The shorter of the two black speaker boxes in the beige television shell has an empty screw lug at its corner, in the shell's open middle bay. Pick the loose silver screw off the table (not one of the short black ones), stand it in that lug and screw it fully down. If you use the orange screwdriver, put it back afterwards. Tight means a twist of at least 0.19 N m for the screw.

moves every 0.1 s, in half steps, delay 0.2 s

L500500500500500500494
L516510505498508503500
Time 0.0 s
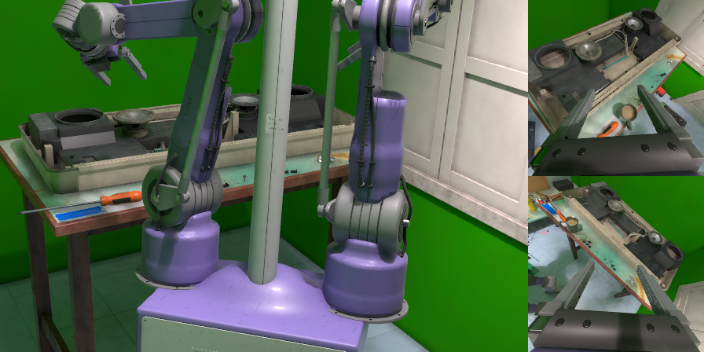C522 R551597673435564542537478590080e554551550 L424613667528568568596477484080e487553562

L544526511497518508491
L564540515495526514500
L572544517494530515492
L576546520494532515500
L576546520494532515493
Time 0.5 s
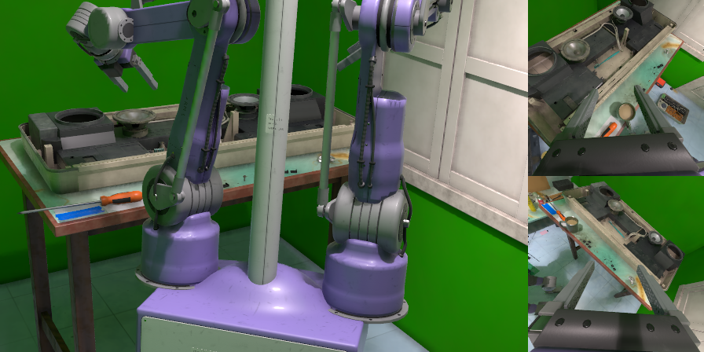C522 R551597673435564542537478590080e554551550 L433619670532572561594483471060e486553561

L577546518492532514500
L575546517492532514492
L574546518494532515500
L574546518494532515493
L575546517492532514500
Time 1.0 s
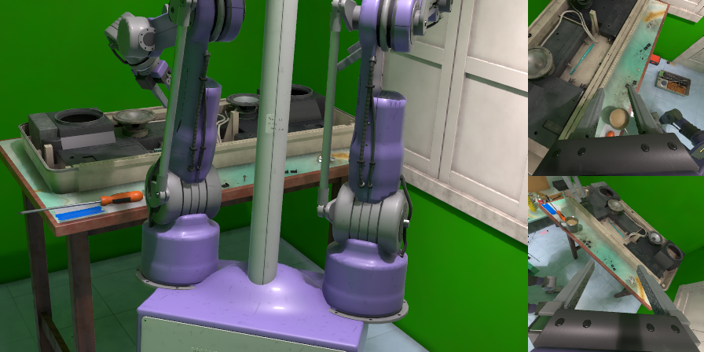C522 R551597673435564542537478590080e554551550 L454631675538581546583492445044e480552560

L574546518492532514492
L574546518494534515500
L574546518494534515493
L571552519494530515500
L570560517493528512500
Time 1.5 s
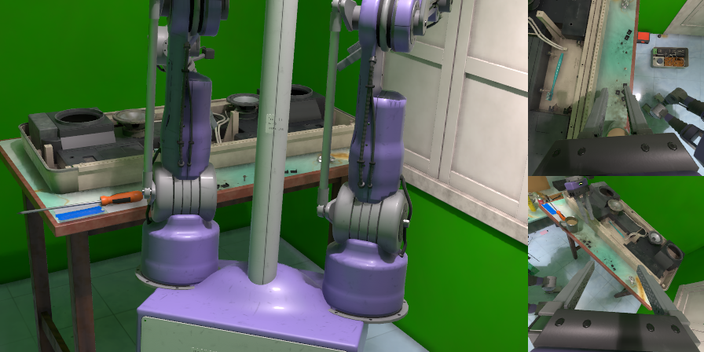C522 R551597673435564542537478590080e554551550 L474644680537589528563499423022e473551567

L559570515496522509500
L543580513496512505500
L530576507499504502500
L519564504
L510540503
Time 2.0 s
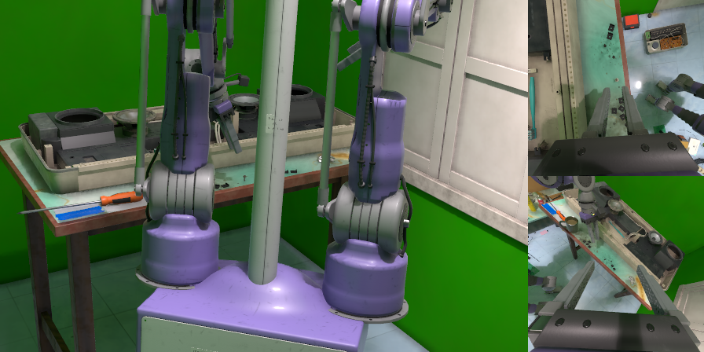C522 R551597673435564542537478590080e554551550 L489662684533593518548500412022e471553583

L504516501
hold
hold
hold
L511522508
L520542513
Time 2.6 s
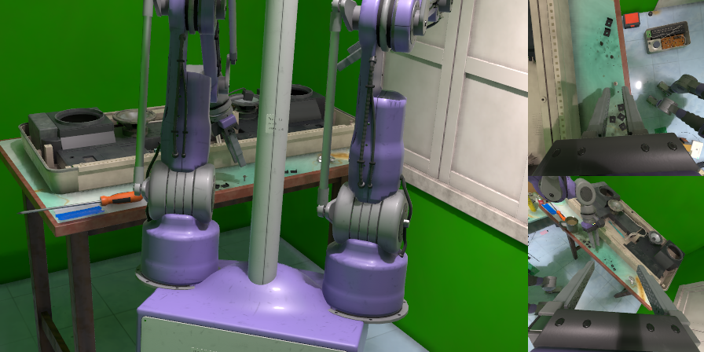C522 R551597673435564542537478590080e554551550 L491669685533593518548500412022e471555590

L519550512
L508542506
L502526501
hold
hold
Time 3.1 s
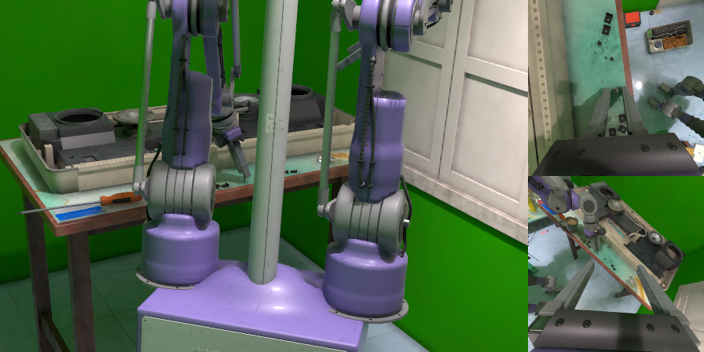C522 R551597673435564542537478590080e554551550 L494679687533593518548500412022e472558598

hold
L500500500500500500478
hold
hold
hold
hold
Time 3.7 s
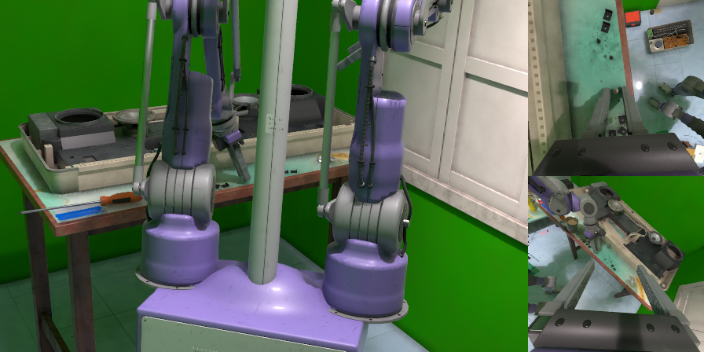C522 R551597673435564542537478590080e554551550 L494680687533593518548500412017e472558599

hold
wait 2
L499472504
L498440509
L498420513
L496416522
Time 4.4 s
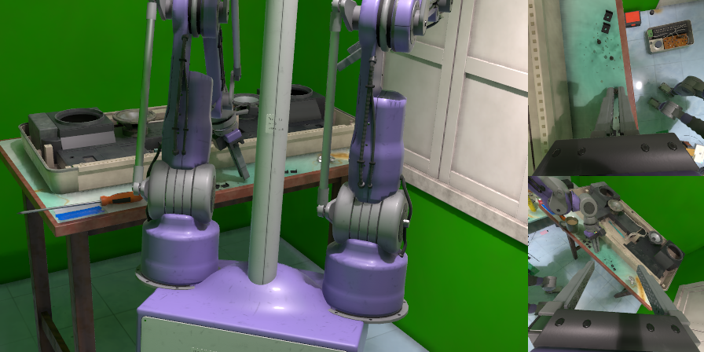C522 R551597673435564542537478590080e554551550 L494678687533593518548500412007e472558597

L492430547
L487450573
L484474591
L483492595
L484500598
